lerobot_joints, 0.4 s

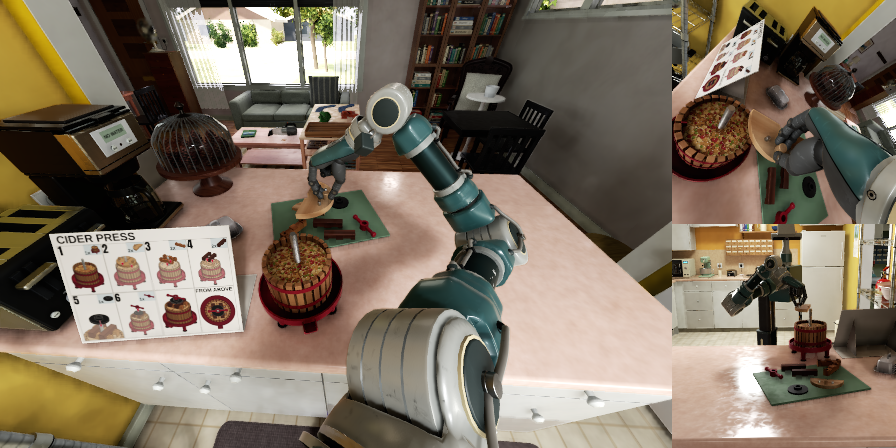R joints 137 114 -95 118 94 -92 -5, 327 -452 295, 6 0 -100, 98 20 6, 7, tips 16 36 124, 24 59 124, 6 59 125, -10 43 56, -22 42 51. Torso joints 768. Base. Head -61 41. Camera 92 -79 590, 37 -65 -66, -87 -49 0
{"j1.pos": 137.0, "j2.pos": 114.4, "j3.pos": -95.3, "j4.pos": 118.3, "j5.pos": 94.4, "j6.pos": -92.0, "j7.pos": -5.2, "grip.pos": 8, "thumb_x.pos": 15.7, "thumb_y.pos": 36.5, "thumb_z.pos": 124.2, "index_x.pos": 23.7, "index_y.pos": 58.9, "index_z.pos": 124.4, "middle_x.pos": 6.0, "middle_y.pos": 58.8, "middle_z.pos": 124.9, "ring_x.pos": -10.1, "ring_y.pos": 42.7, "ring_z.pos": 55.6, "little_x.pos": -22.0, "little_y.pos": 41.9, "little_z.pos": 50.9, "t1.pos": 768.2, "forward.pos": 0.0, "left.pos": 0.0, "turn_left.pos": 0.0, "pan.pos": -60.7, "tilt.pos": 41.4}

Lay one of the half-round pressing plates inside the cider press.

{"j1.pos": 139.4, "j2.pos": 116.4, "j3.pos": -95.0, "j4.pos": 119.6, "j5.pos": 106.0, "j6.pos": -96.3, "j7.pos": -17.9, "grip.pos": 0, "thumb_x.pos": 15.2, "thumb_y.pos": 47.9, "thumb_z.pos": 120.5, "index_x.pos": 22.7, "index_y.pos": 54.6, "index_z.pos": 122.7, "middle_x.pos": 6.2, "middle_y.pos": 51.5, "middle_z.pos": 121.5, "ring_x.pos": -10.6, "ring_y.pos": 42.2, "ring_z.pos": 56.1, "little_x.pos": -21.4, "little_y.pos": 41.3, "little_z.pos": 51.4, "t1.pos": 768.1, "forward.pos": 0.1, "left.pos": 0.1, "turn_left.pos": 0.0, "pan.pos": -60.6, "tilt.pos": 41.4}
